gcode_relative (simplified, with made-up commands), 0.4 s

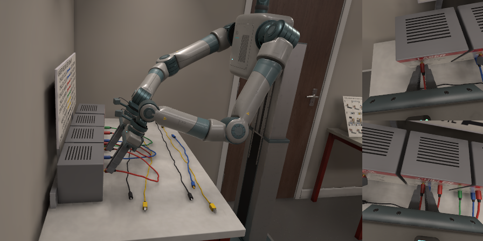R 729 124 100, 48 0 -87, 0 -100 0, 14. L 727 324 100, 48 0 -88, 0 -100 0, 14. Base. Camera 755 1286 598, -27 -92 -29, -96 24 11

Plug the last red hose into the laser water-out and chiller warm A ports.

T1 G91 G1 X1.7 Y0.0 Z-0.3 A0.0 B0.0 C0.0 S0.4
T2 G91 G1 X2.7 Y-0.1 Z-0.1 A0.0 B0.0 C0.0 S0.4
